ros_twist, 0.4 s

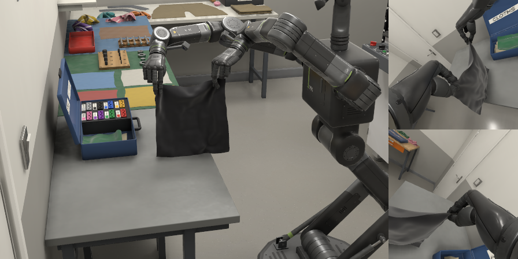R 661 -55 1125, 11 37 -92, 26 89 38, 0, tips 14 39 125, 23 47 125, 6 49 126, -10 43 56, -22 42 51. L 445 -53 1133, 21 14 -97, -82 -51 -25, 0, tips 17 -39 125, 23 -49 125, 8 -49 127, -10 -43 56, -22 -42 51. Base. Camera 865 1662 1808, -17 -88 -44, -98 19 -1

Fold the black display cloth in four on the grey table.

right_twist: {linear: {x: 0.000, y: 0.000, z: 0.000}, angular: {x: 0.00, y: 0.00, z: 0.00}}
right_gripper: {position: 0.001}
right_thumb: {thumb_x: 0.000, thumb_y: 0.000, thumb_z: 0.000}
right_index: {index_x: 0.000, index_y: 0.000, index_z: 0.000}
right_middle: {middle_x: 0.000, middle_y: 0.000, middle_z: 0.000}
right_ring: {ring_x: 0.000, ring_y: 0.000, ring_z: 0.000}
right_little: {little_x: 0.000, little_y: 0.000, little_z: 0.000}
left_twist: {linear: {x: -0.001, y: 0.002, z: 0.002}, angular: {x: 0.00, y: 0.00, z: 0.00}}
left_gripper: {position: 0.000}
left_thumb: {thumb_x: 0.000, thumb_y: 0.000, thumb_z: 0.000}
left_index: {index_x: 0.000, index_y: 0.000, index_z: 0.000}
left_middle: {middle_x: 0.000, middle_y: 0.000, middle_z: 0.000}
left_ring: {ring_x: 0.000, ring_y: 0.000, ring_z: 0.000}
left_little: {little_x: 0.000, little_y: 0.000, little_z: 0.000}
cmd_vel: {linear: {x: 0.000, y: 0.000}, angular: {z: 0.000}}
